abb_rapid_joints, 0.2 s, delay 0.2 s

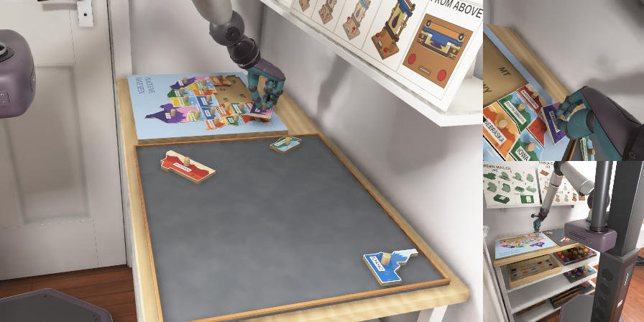R joints -5 56 3 88 10 -5 -12, 672 90 61, 5 1 -100, 99 13 5, 4, tips 15 38 124, 24 55 125, 6 57 125, -10 43 56, -22 42 51. Torso joints 719. Base. Camera 165 -879 511, 37 79 -49, 92 -39 6
MoveAbsJ [-4.9,56.3,2.6,88.5,9.9,-4.8,-12.3], vmax, fine, tool0;
g_MoveTo 3.7;
Set_thumb [15.4,37.6,123.7];
Set_index [23.9,55.3,125.0];
Set_middle [6.2,57.3,124.6];
Set_ring [-10.1,42.6,55.9];
Set_little [-21.8,41.9,51.2];
Set_torso [719.1];
Set_base [0.0,0.0,0.0];

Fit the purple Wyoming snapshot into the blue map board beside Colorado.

MoveAbsJ [-7.7,57.3,9.8,87.4,4.0,-3.8,-16.4], vmax, fine, tool0;
g_MoveTo 0.0;
Set_thumb [16.1,46.8,120.6];
Set_index [22.7,50.3,123.2];
Set_middle [6.0,53.3,122.7];
Set_ring [-10.5,42.1,56.3];
Set_little [-21.1,41.1,52.1];
Set_base [-0.1,-0.1,0.0];
